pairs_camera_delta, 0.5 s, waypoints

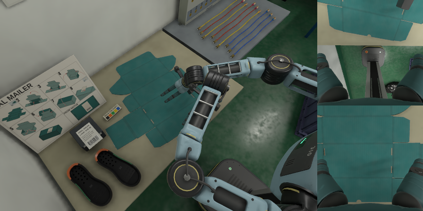R 102 -83 974, -21 18 96, 82 -51 27, 112, tips 19 -93 114, 19 94 114, -19 94 114, -19 -94 114. L 184 32 791, 1 48 88, 72 -62 33, 112, tips 19 93 114, 19 -94 113, -19 -94 113, -19 94 113. Base. Camera 1722, -1 -48 -88

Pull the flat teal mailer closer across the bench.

R: position x=-5 y=+30 z=+13 thumb thumb_x=+0 thumb_y=+22 thumb_z=+15 index index_x=+0 index_y=-22 index_z=+14 middle middle_x=+0 middle_y=-22 middle_z=+14 ring ring_x=+0 ring_y=+22 ring_z=+14 | L: position x=+41 y=+90 z=+19 thumb thumb_x=+0 thumb_y=+0 thumb_z=-1 index index_x=+0 index_y=+0 index_z=+0 middle middle_x=+0 middle_y=+0 middle_z=+0 ring ring_x=+0 ring_y=+0 ring_z=+0 | base forward=+0 left=+0 turn_left=+0.0
